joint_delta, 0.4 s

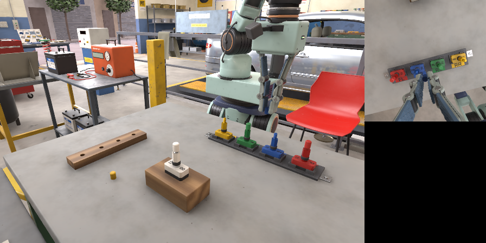R joints -69 25 -37 100 17 61 26, 395 309 1022, 0 -1 -100, 0 -100 1, 11. Torso joints 358. Base. Camera 917 512 1201, -67 -63 -39, -68 73 -1

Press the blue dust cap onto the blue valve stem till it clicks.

R504544527492527463508489 B500500500
